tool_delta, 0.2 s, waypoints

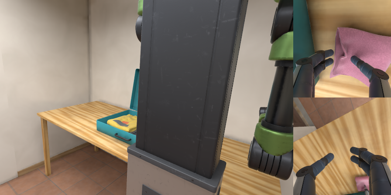R 640 429 771, 5 100 7, -81 8 -58, 38, tips 0 -28 146, 12 27 147, -12 27 147. L 284 592 1032, -11 99 10, 76 15 -63, 40, tips 0 29 145, 12 -28 147, -12 -28 147. Base. Camera 636, 1 23 97, 100 -6 0

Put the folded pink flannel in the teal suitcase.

R500500500500500500499t500500500i500500500m500500500 L503488500509499500502t500501500i500499500m500499500 B500500500
